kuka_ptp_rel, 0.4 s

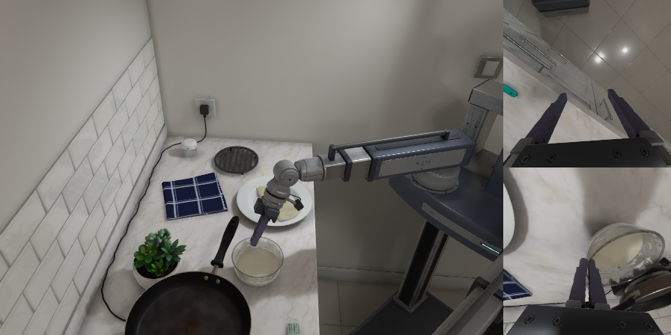R joints 26 52 43 8 -66 8, 597 -402 88, 42 -6 -90, 54 82 20, 4. L joints 0 140 202 0 -90 0, 793 169 66, 0 0 -100, 0 100 0, 80. Torso joints 725. Camera 1159 250 1033, -51 -60 -61, -77 64 1

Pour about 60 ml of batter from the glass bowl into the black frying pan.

R: PTP_REL {A1 -2.79, A2 -3.3, A3 -3.3, A4 -1.24, A5 0.41, A6 3.03}
R: GRIP(0.1)
